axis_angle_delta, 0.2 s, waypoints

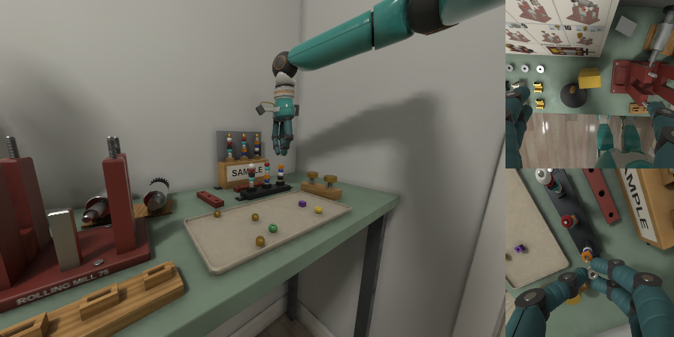R 547 -420 906, 0 0 -100, 93 -37 0, 1, tips 0 -10 145, 12 9 146, -12 8 146. L 509 225 1079, 0 0 -100, 0 -100 0, 126, tips 0 75 145, 12 -74 147, -12 -74 147. Base. Head -34 10. Camera 170 -52 944, 81 -55 -18, -56 -83 0

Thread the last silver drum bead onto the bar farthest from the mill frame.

right position: 0.0 0.0 0.0; rotation: -0.13 -0.98 0.15 0.4; gripper: 0.0; thumb: 0.0 0.4 -0.2; index: 0.0 -0.4 -0.2; middle: 0.0 -0.2 -0.1
left position: 0.0 0.0 0.0
